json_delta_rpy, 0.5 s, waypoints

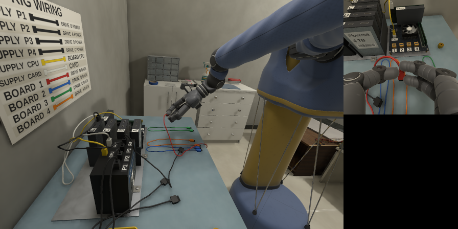R 149 -850 927, 2 -72 -70, -99 6 -9, 3, tips 0 -15 159, 15 6 160, -15 16 160. Base. Camera 787 -901 1231, -91 9 -41, 7 100 7

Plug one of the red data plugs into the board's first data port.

{"arm": {"position": {"x": 15.2, "y": -17.6, "z": 12.5}, "rotation": {"roll": -12.7, "pitch": -1.3, "yaw": -0.6}, "grip": 0.00, "thumb": {"thumb_x": 0.0, "thumb_y": 5.4, "thumb_z": -2.7}, "index": {"index_x": 0.0, "index_y": -4.3, "index_z": -2.3}, "middle": {"middle_x": 0.0, "middle_y": -4.9, "middle_z": -2.2}}}
